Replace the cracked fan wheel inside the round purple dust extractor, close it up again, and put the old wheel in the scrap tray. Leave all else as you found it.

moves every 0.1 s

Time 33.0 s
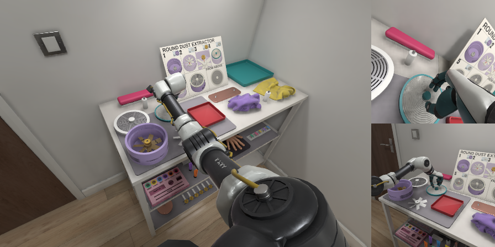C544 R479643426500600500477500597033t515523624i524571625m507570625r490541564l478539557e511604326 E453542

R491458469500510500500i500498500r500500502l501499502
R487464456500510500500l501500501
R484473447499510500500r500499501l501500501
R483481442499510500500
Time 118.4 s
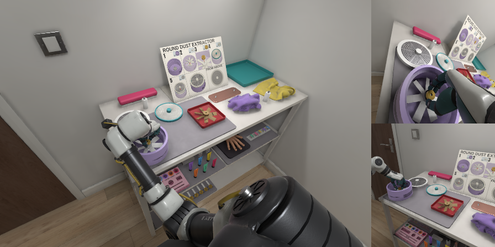C544 R461642366500600500502500600022t515528624i525565626m506565626r490541558l478540553e502632285 E453542

R501498499500443500500t500495500r500500503l500500502
R500498499500443500500t500498500i499503500m500502500r500500504l500500503
R499498499500444500500i500500499r500500503l500500503
R499498499500444501500
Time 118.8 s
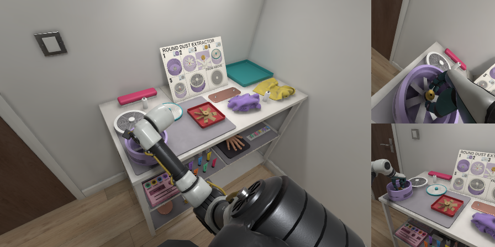C544 R461643366501600500434501575030t515525624i524569626m506569626r491541562l478540556e523631296 E453542

R500498498500444501500i500499500r500500502l500500502
R500498498499443501500
R500498499499440501500r500500502
R499498500499438501500r500500503l501499502
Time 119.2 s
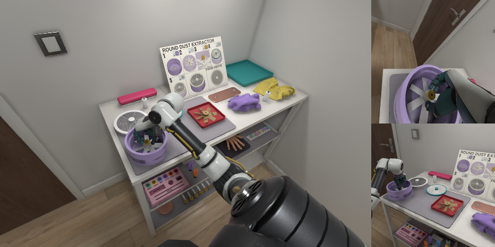C544 R461643366502600501400501508029t515525624i524569626m506569626r491541564l478540558e535621311 E453542

R499497500499445501500t500505500i500494500m500494500
R498496499499459501500
R499497498499476501500t500505500i500493500m500494500
R500497498500489501500t500502500i500495500m500495500
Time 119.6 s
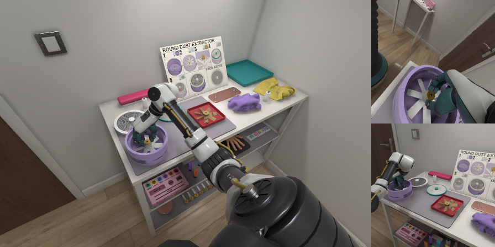C544 R461642366500600500412500452021t516528625i524563626m506564626r491540566l479539560e525616318 E453542

Rt500507498i500496499m500497498r499500499l500500499
R501498499t500514496i499494498m500494497r500500497l500500497
Rt501520493i498492496m499492495
Rt501518494m499491496r500500497
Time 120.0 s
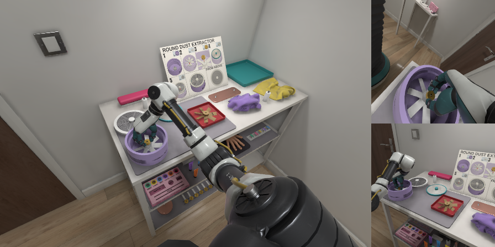C544 R461642366500600500414500450018t516530624i524562626m506563625r490540564l479539557e525615318 E453542

Rt501518494i498490497m499489496r500500497l501501498
Rl501501498
Rr500500497l501501498
R500497499r500500497l500500498
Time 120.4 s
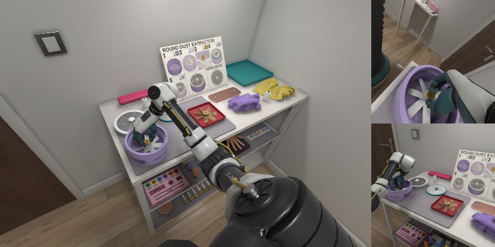C544 R461643366500600500413500450017t516530624i523562626m506563626r490540561l479540555e525615318 E453542

hold
Rr500501497l500500498
hold
R500497499500501500500
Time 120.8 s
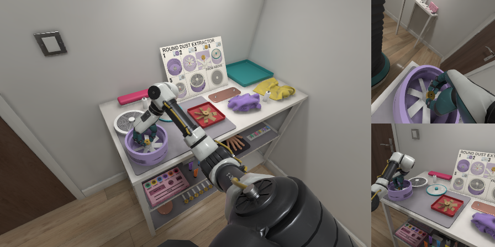C544 R461642366499600500413500450017t516530624i524562626m506563626r491541557l479540553e525615318 E453542

R500497499500504500500t500518495r499501499l500501498
R500497499500510500500
R500498499501526499500
R500498499501543499500t500518494i499491497r500501499
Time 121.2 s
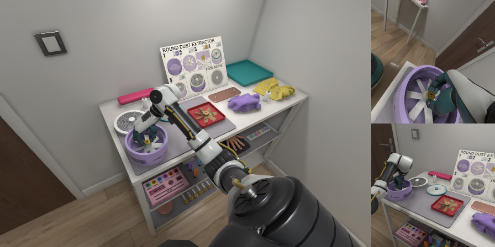C544 R461642366501600500404501471017t515530624i524562626m506563626r490542557l478541551e529617317 E453542

R501498499500556500500
R501498499500559501500
R500497499501558501500
R499497498501556500500
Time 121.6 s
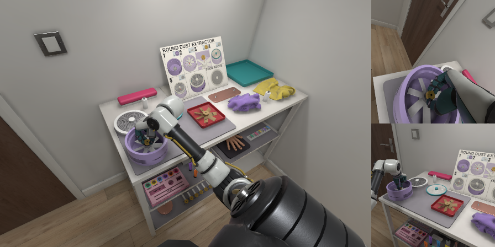C544 R461642366500600500411500546016t514531624i525562626m505562626r490542556l478541551e535625306 E453542

R499497499500555500500
R500497499500555499500
R500497499500555499500
R500497499500557499500t503518495i497490497
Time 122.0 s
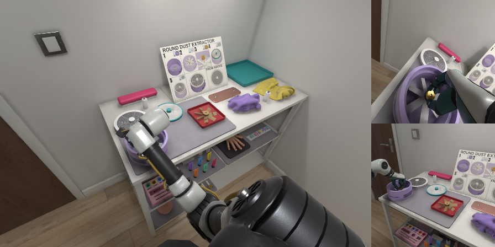C544 R461643366499600499465500594016t514531624i525561626m505562626r490542556l478541551e516633290 E453542

R500497498500554499500
R500497498500545498500
R500497498500530498500t502511497i499494498m501494498
R500497498500512499500t500502499i500499499m500499499
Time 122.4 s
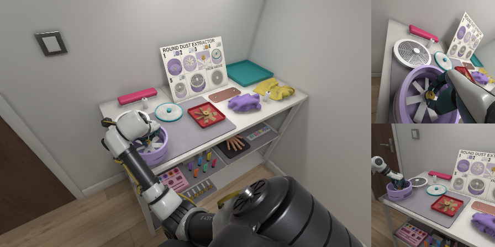C544 R462642366500600500517500598017t514530625i524562626m506563626r490542556l478541551e500632284 E453542

R500497498500492499500t500498500i500501500m500502500
R500498499500469500500t500496500i500503500m499503500
R501498499500452500500t500494500i500506500m500505500r500499501l500499501
R501499499500444500500i500506499m501505499r500497503l501497503
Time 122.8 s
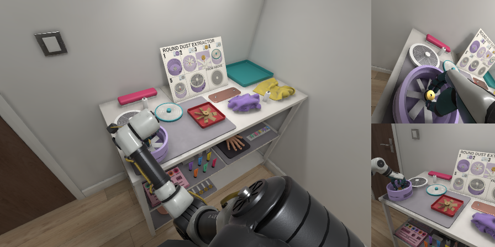C544 R462642366501600500475500597027t514525624i524567626m505567626r490542557l478541551e507633287 E453542

R500499499500443500500t500498500i499504500m501503500r500498506l500498505
R500499499500443500500i499501500m501500500
R500498498500443501500t501501500m500499500r500500503l500500503
R500498498499443501500i500499500r500500502l500501503
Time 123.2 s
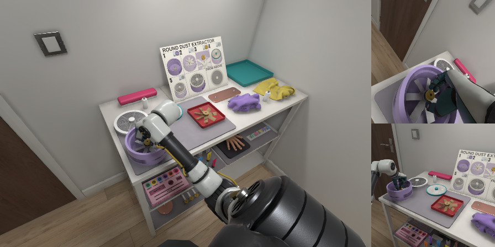C544 R461642366501600501415501553029t515525624i524569626m506568626r490540562l478539556e529629300 E453542

R500498498499447501500t501506500i500494500m500494500r500500504l501500504
R499497499500458501500m500494500
R499498499500473501500t500505500i500494500m500494500
R500498499499491501500i500499500m500499500
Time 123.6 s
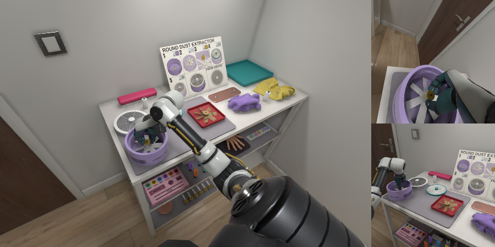C544 R461642366501600501400500506020t516528625i524564626m506563626r490540566l479539560e535621311 E453542

R500498499499508501500t500506498i500497499m500497498l500500499
R501499498500529500500t500513496i499494498m500494497r500500497l500500498
R500499498500545500500t501519494i499490497m500490496l501500497
R499498498500553500500r500500497
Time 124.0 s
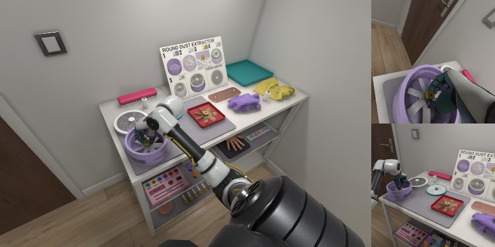C544 R461642366500600500411500545017t514531624i524563625m506563625r490540563l479539557e535625306 E453542

R499498498500555500500i498490497r500500497l501501497
R499498498501556500500r500500497
R500498498501556499500t503518494l500500498
R500498498500556499500t504518494r500500497l500500498
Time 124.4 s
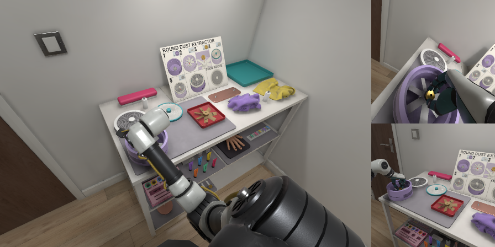C544 R461643366500600500465500594017t514531624i524562625m506563625r490540560l479540555e516633290 E453542

R499498498500553499500
R499498498500544499500
R499497498500531499500t502512497i499494498m500494498l500500499
R499497499500513499500t500503500i500499500m500498500r500500501l500500501
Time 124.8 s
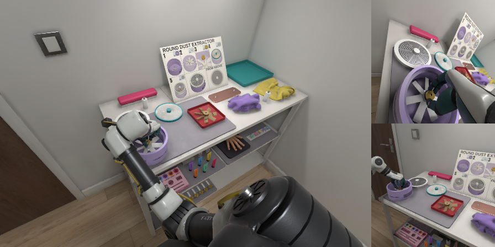C544 R461642366500600500517500599018t515531624i524563625m506563626r490540558l479540553e500632284 E453542

R500498499500494499500t500498500i500501500m500501500l500500501
R500498499500469500500t500497500i500504500m500504500
R500498499500451500500t500496499i500505499m500504499
R501498499500442500500i500504500
